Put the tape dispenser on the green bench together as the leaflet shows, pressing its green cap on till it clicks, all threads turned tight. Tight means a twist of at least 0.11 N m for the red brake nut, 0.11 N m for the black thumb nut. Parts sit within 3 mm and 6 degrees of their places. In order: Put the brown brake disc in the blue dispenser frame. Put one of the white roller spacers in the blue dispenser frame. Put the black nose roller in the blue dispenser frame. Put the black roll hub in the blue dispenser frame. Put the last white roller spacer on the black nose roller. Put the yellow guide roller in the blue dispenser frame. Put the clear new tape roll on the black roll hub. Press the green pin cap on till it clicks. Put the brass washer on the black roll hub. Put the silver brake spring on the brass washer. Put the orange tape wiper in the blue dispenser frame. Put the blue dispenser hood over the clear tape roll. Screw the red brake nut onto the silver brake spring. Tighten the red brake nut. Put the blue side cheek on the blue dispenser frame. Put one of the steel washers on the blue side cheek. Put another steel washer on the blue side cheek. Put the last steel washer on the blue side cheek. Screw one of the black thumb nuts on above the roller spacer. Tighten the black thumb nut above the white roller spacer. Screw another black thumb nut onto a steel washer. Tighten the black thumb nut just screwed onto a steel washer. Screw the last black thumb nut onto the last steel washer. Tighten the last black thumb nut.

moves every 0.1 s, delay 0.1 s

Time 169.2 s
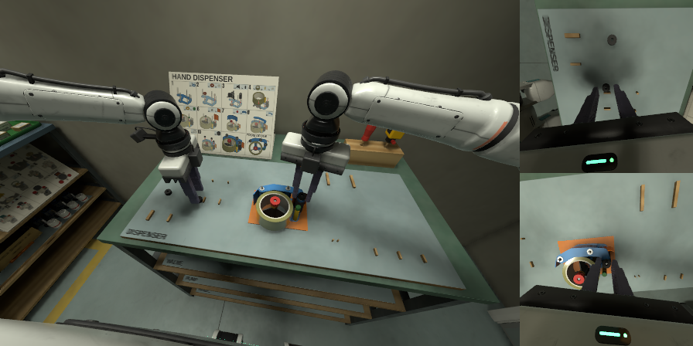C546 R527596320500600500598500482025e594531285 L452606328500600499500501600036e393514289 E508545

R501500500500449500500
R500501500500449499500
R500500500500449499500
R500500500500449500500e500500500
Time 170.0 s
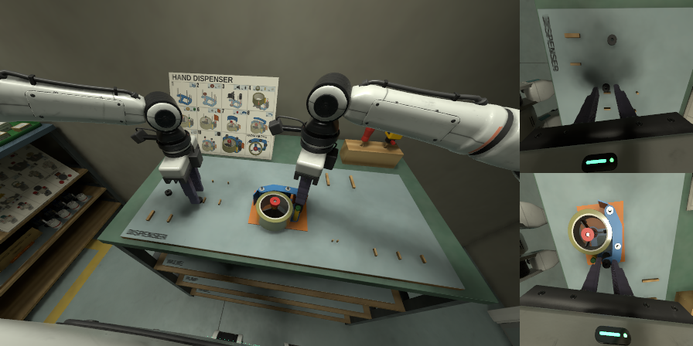C546 R527596320500600500528500596025e594534286 L452607328500600499500501600036e393515289 E508545

R500500500500449500500
R500501500500449500500
R500501500500449500500e500500500
R500500500500449500500
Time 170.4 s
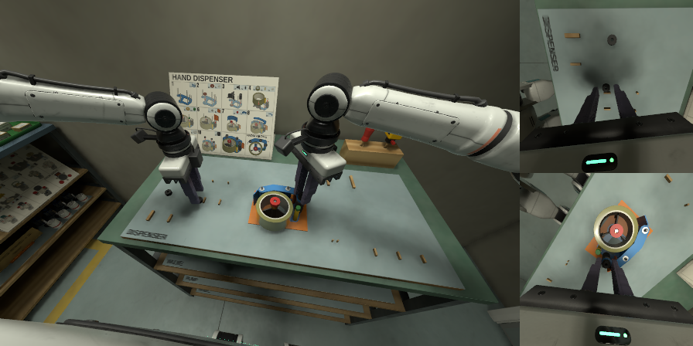C546 R527596320500600500444500583025e594534285 L452607328500600499500501600036e393515289 E508545

R500499500500449500500
R500500500500449500500
R500500500500450500500e500500500
R500500500500450500500
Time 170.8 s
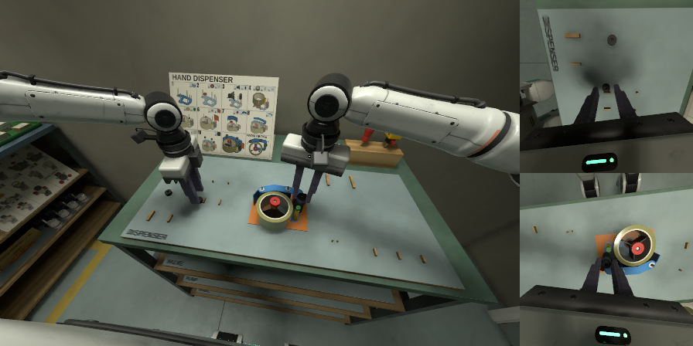C546 R527596320500600500402500519025e594535285 L452607328500600499500501600036e393515289 E508545

R500500500500449500500
R500501500500452500484e500500500
R500500500500468500500
R500500500500485500500
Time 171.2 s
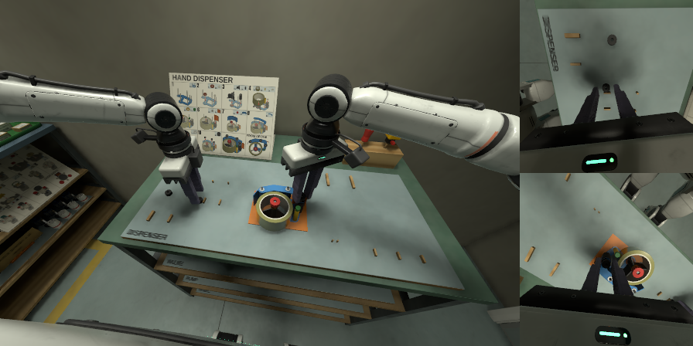C546 R527597320500600500414500450025e594535285 L452607328500600499500501600036e393515289 E508545

R500500500500495500500
hold
hold
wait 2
R500500500500521500500
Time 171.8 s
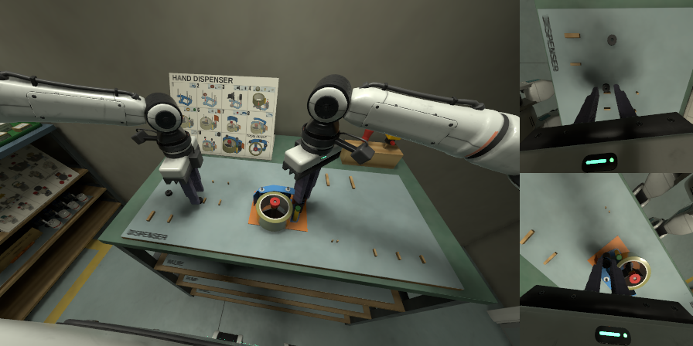C546 R527597320500600500418500443018e594535286 L452607328500600499500501600036e393515289 E508545

R500500500500543500500
R500500500500550500500e500499500
R500500500501550500500
R500500500501550500500e501496499
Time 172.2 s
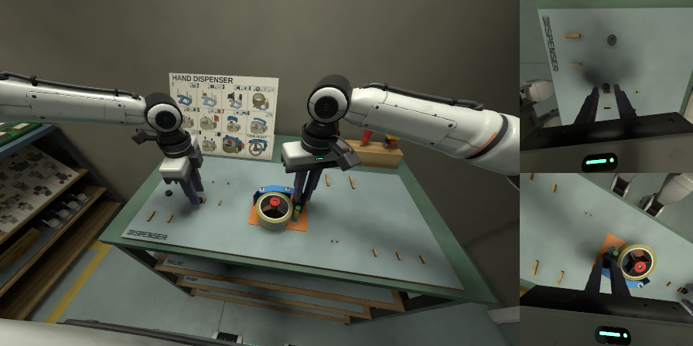C546 R527597320500600500400500500018e594536285 L452607328500600499500501600036e393515289 E508545

R500500500500551500500
R500500500500551500500
R500500500501550500500
R500500500500550500500e500497500
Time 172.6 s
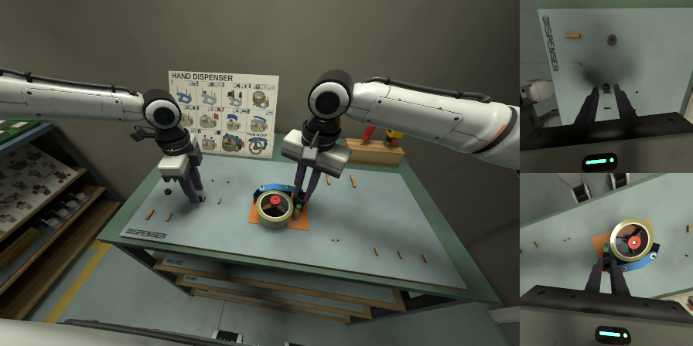C546 R527595320500600500429500570018e594533285 L452605328500600499500501600036e393514289 E508545

R500501500500551500500
R500501500500551500500
R500501500500550500500
R500501500500550500500e500498500
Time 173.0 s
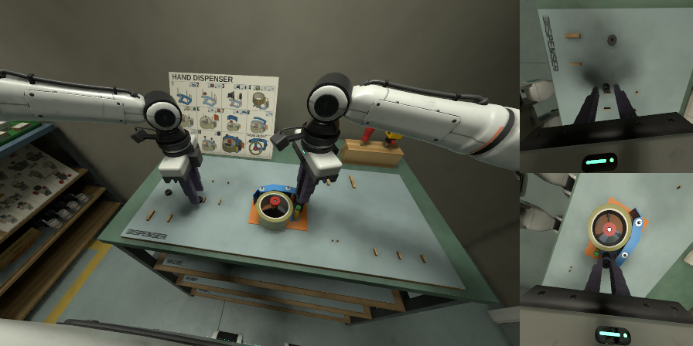C546 R527596320500600500489500599018e594533286 L452606329500600499500501600036e393515289 E508545

R500501500500551500500
R500501500500551500500
R500501500500550500500e498498501
R500501500500550500500
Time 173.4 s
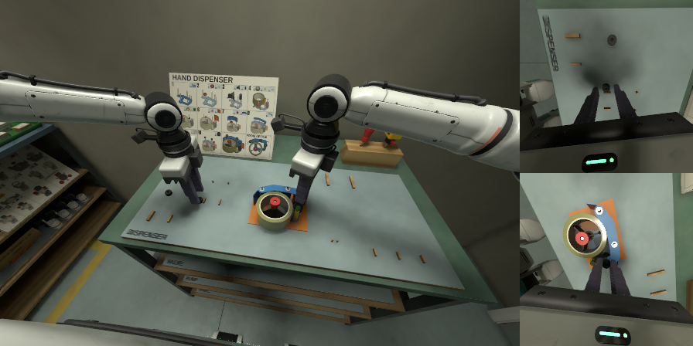C546 R527597320500600500569500573018e594533286 L452607329500600499500501600036e393515289 E508545

R500501500500551500500
R500501500500551500500e499497500
R500501500500550500500
R500501500500550500500
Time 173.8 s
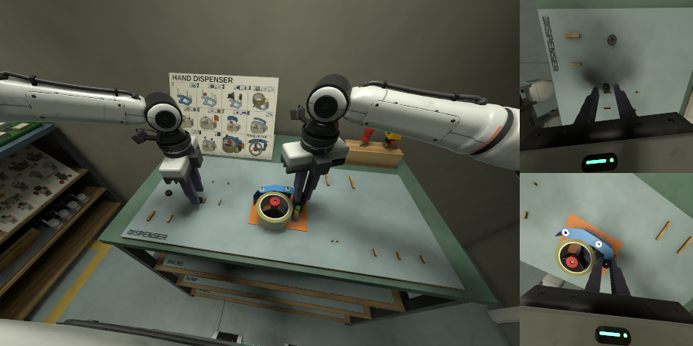C546 R527596320500600500600500504018e594531285 L452606328500600499500501600036e393515289 E508545

R500501500500551500500
R500501500500551500500
R500501500500551500500e500497500
R500501500500550500500
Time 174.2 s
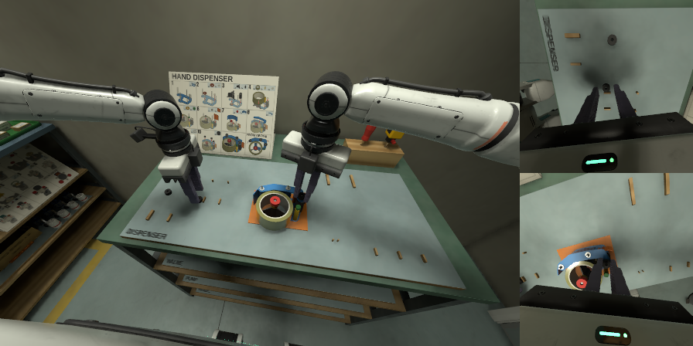C546 R527596320500600500574500433018e594531285 L452606328500600499500501600036e393514289 E508545

R500501500500550500500
R500501500500551500500e499496500
R500501500500548500510
R500501500500532500507
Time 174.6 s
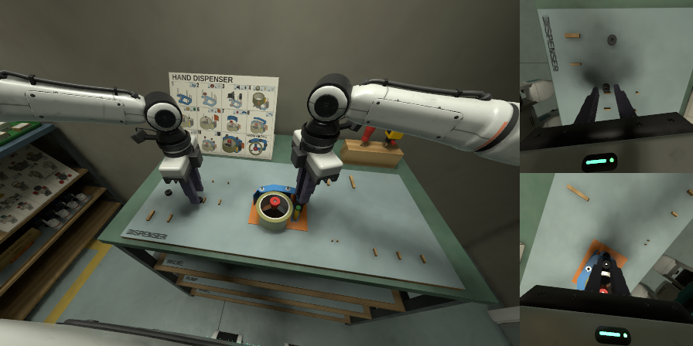C546 R527596320500600500506500400018e594530285 L452606328500600499500501600036e393515289 E508545

R500501500500511500500
R500501500500483500500
R499500500500460500500
R500499500500450500500
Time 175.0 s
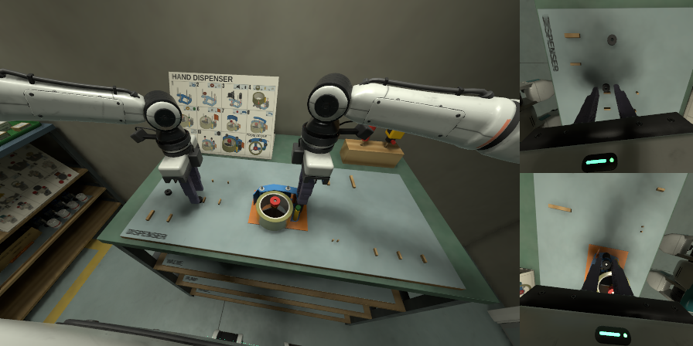C546 R527596320500600500507500400025e594531285 L452606328500600499500501600036e393514289 E508545

R500499500500449500500e500499500
R500500500500449500500
R500500500500449500500
R500500500500449500500
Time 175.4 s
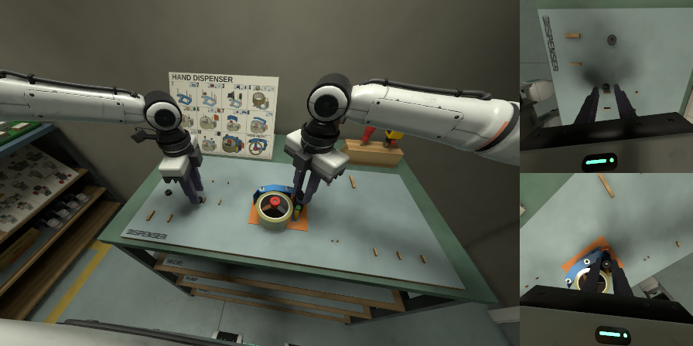C546 R527597320500600500575500434025e594532285 L452606329500600499500501600036e393515289 E508545

R500500500500449500500
R500500500500449499500e500500500
R500500500500449499500
R500499500500449500500
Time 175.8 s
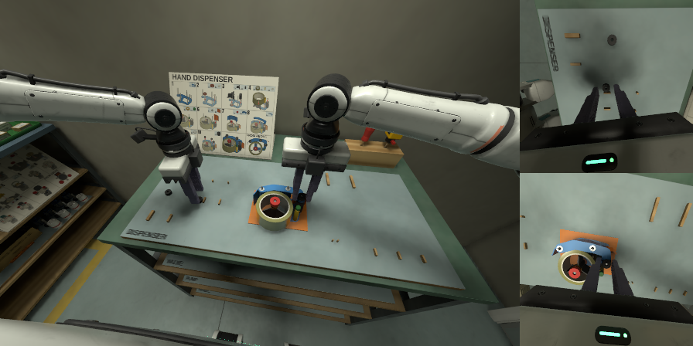C546 R527596320500600500600500507025e593533286 L452607328500600499500501600036e393515289 E508545

R501500500500449500500e500500500
R501500500500449499500
R500500500500449499500
R499500500500449500500
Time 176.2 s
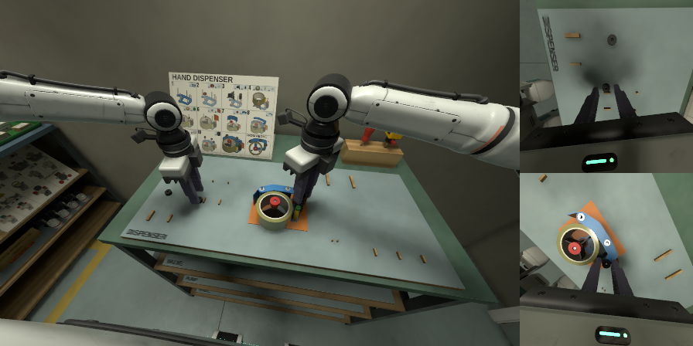C546 R527596320501600500566499575025e594533286 L452607328500600499500501600036e393515289 E508545

R500500501500449500500e500500500
R500500500500449500500
R500500500500449500500
R500500500500449500500
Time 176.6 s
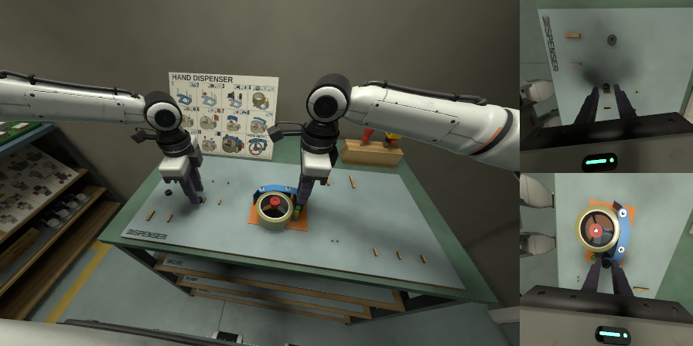C546 R527596320500600500494500600025e594534285 L452607328500600499500501600036e393515289 E508545

R500500500500449500500e500500500
R500500500500449500500
R500500500500449500500
R500500500500448500500e500500500
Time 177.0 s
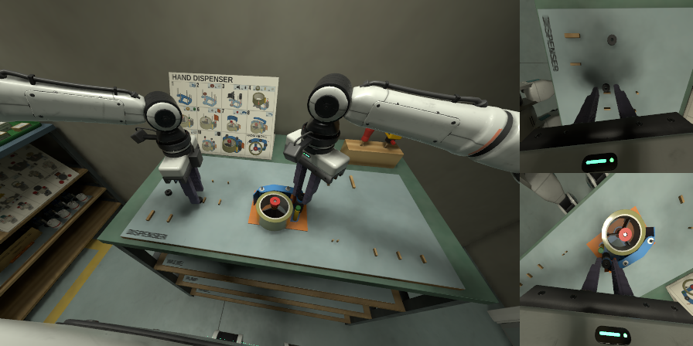C546 R527596320500600500425500566025e594535285 L452607328500600499500501600036e393515289 E508545

R500499500500448500500
R500499500500449500500
R500500500500449500500
R500500500500449500500e500498500
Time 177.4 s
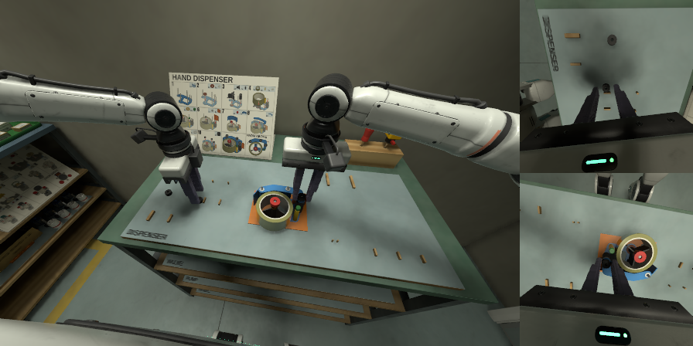C546 R527596320499600500400499493025e594535285 L452607328500600499500501600036e393515289 E508545

R500500500500452500484
R500500500500468500500
R500501500500485500500
hold
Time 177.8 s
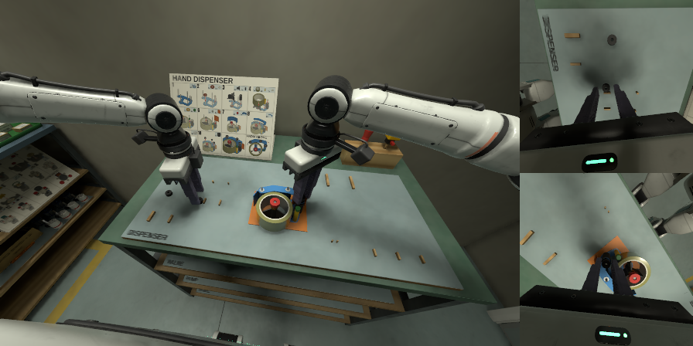C546 R527597320500600500420500439018e594536285 L452608328500600499500501600036e393515289 E508545

hold
R499500500500500500500
hold
hold
R499500500500522500500
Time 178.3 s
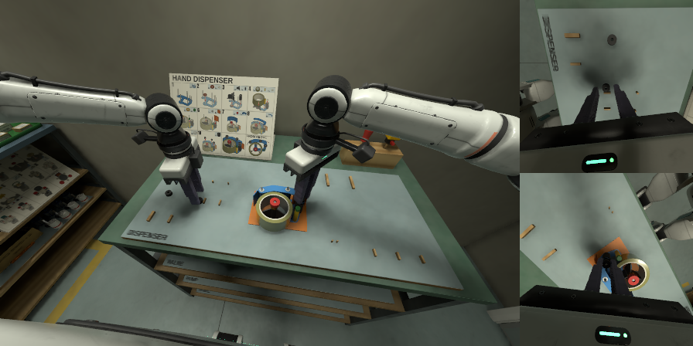C546 R527597320500600500422500438018e594536286 L452607328500600499500501600036e393515289 E508545

R499500500500543500500
R499500500501550501500e502499499
R500500500501551501500
R500500500500551500500e501497499
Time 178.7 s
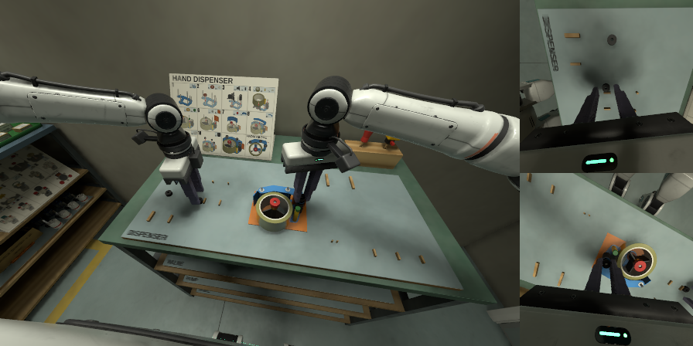C546 R527597320499600501400499494018e594536285 L452608328500600499500501600036e393515289 E508545

R500500500500550500500
R500500500500550500500
R500500500500551500500
R500500500500551500500e500496500
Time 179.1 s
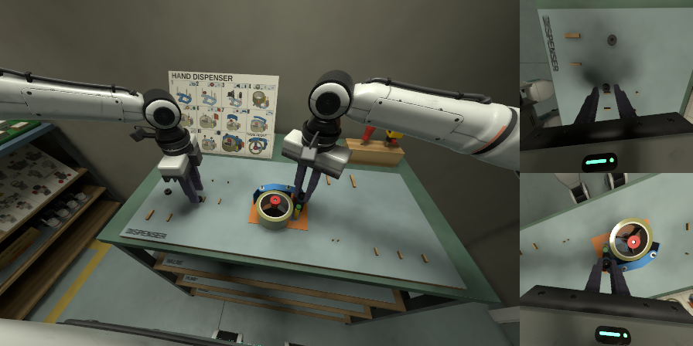C546 R527595320500600500431500573018e594533285 L452606328500600499500501600036e393514289 E508545

R500501500500550500500
R500501500500550500500
R500501500500551500500
R500501500500551500500
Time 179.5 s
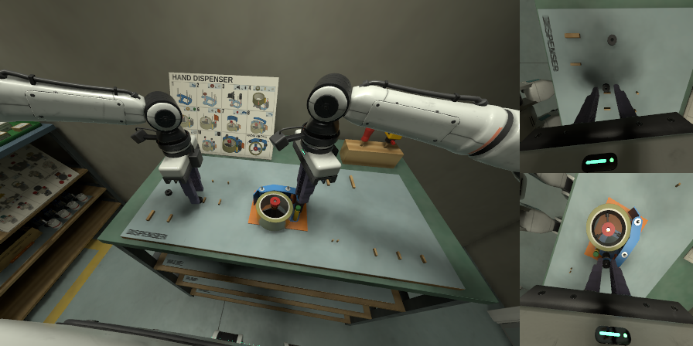C546 R527596320500600500502500600018e594534286 L452607328500600499500501600036e393515289 E508545

R500501500500550500500e500498500
R500501500500550500500
R500501500500551500500
R500501500500551500500e499496500
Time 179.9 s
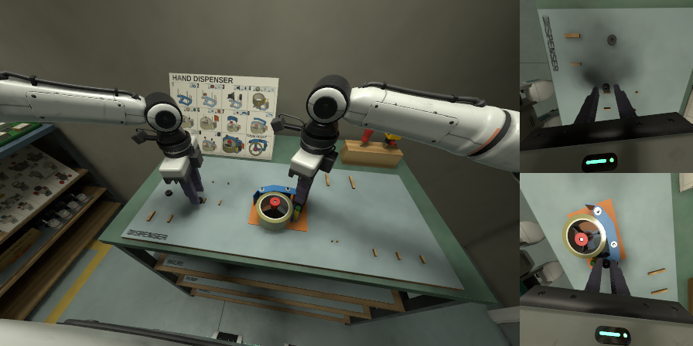C546 R527597320500600500564500577018e594534286 L452607329500600499500501600036e393515289 E508545

R500501500500550500500
R500501500500550500500
R500501500500551500500
R500501500500551500500
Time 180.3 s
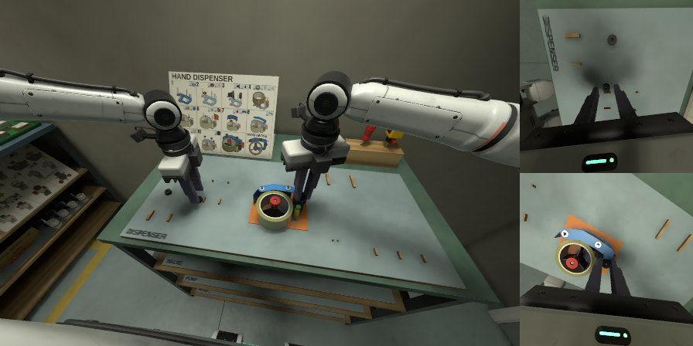C546 R527596320500600499600500500018e593532286 L452606328500600499500501600036e393514289 E508545

R500501500500550500500e500497500
R500501500500550500500
R500501500500551500500
R499501500500551500500
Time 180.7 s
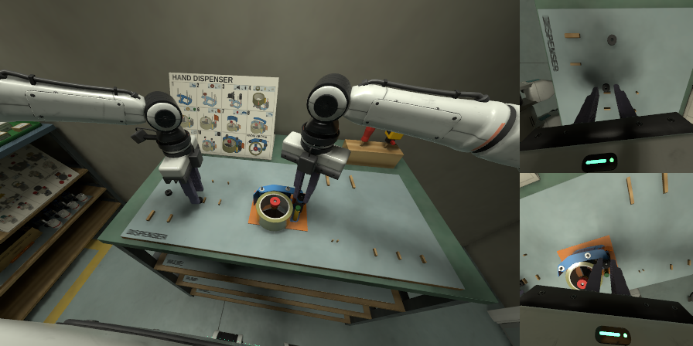C546 R527597320500600499572500430018e594532285 L452607329500600499500501600036e393515289 E508545

R499501500500551500500e501496499
R499501500500550500500
R499501500500547500510
R499501500500532500507
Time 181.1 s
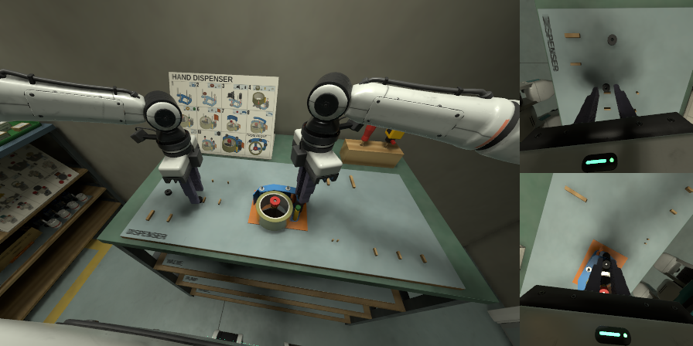C546 R527596320500600499504499400018e594530285 L452606328500600499500501600036e393515289 E508545

hold
R500501500500483500500
R500500500500459500500
R501500499500450500500e500499500
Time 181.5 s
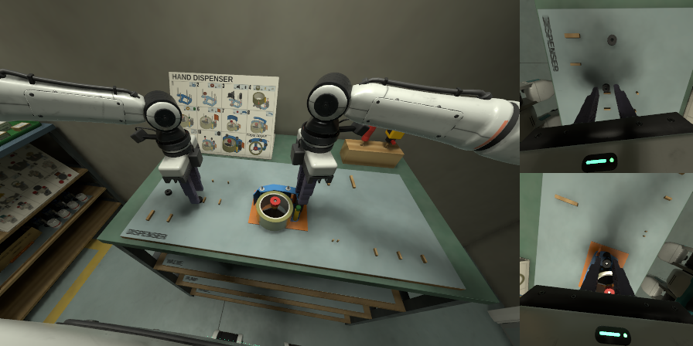C546 R527596320500600499523499403025e594531285 L452606328500600499500501600036e393515289 E508545

R500499500500448500500
R500500500500448500500
R500500500500449500500
R500500500500449500500
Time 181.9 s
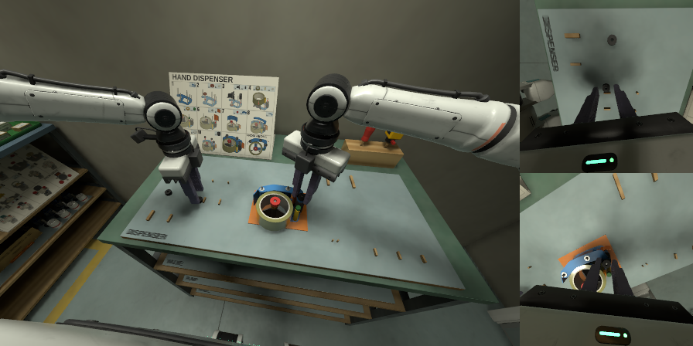C546 R527596320500600499585500448025e594532285 L452607328500600499500501600036e393515289 E508545

R500500500500448500500e500500500
R500500500500448500500
R500499500500449499500
R500500500500449499500
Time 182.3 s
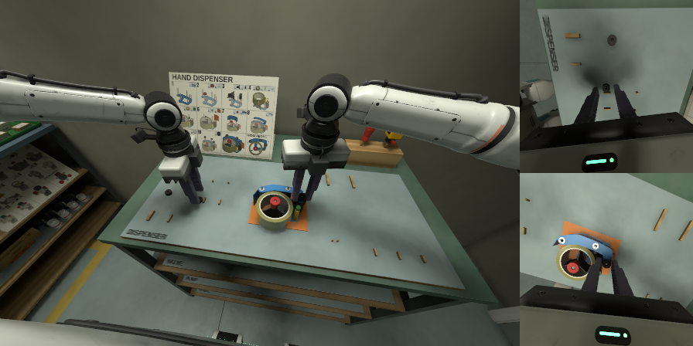C546 R527596320500600500599500515025e594532285 L452607328500600499500501600036e393515289 E508545

R500500501500449500500e500500500
R501500501500449500500
R501500500500449500500
R500500500500448500500
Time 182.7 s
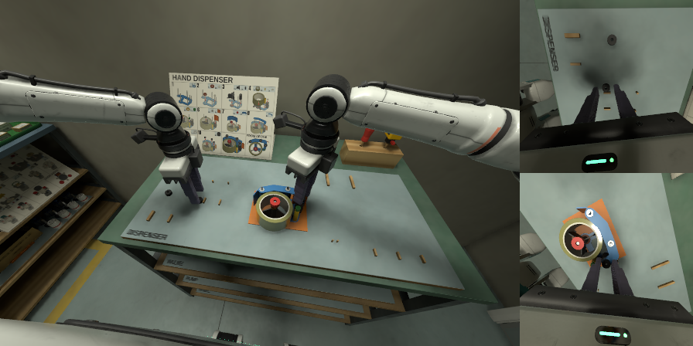C546 R527597320500600500552500586025e594534286 L452607328500600499500501600036e393515289 E508545

R499500500500448500500e500500500
R500500500500449500500
R500500500500449500500
R500500500500449500500
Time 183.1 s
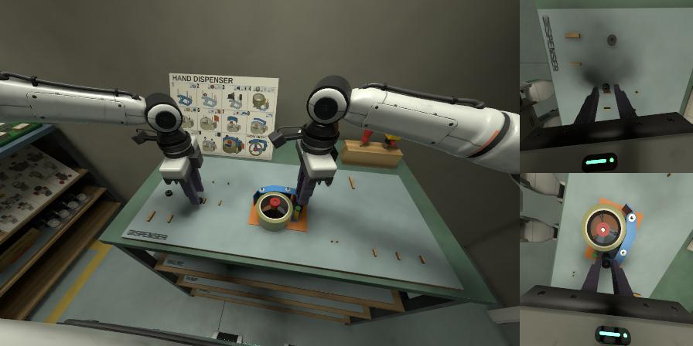C546 R527597320500600500475500597025e594535286 L452607329500600499500501600036e393515289 E508545

R500500500500448500500e501498499
R500500500500448500500
R500499500500449500500
R499499500501449500500
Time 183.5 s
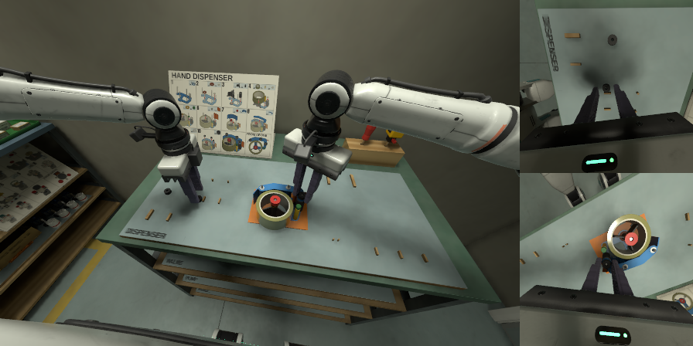C546 R527595320500600500414500551025e594533285 L452605328500600499500501600036e393514289 E508545

R500501500501449500500e500498500
R500500500500449500500
R500500500500448500500
R500500500500448500500
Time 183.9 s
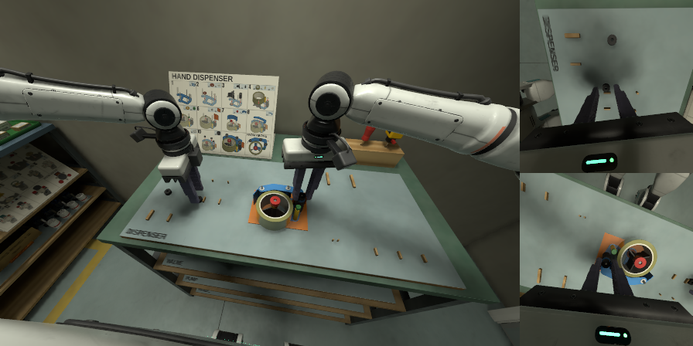C546 R527595320499600500401499484025e594533285 L452606328500600499500501600036e393514289 E508545

R500500500500452500484
R500500500500468500500
R500500500500485500500
R500500500500495500500
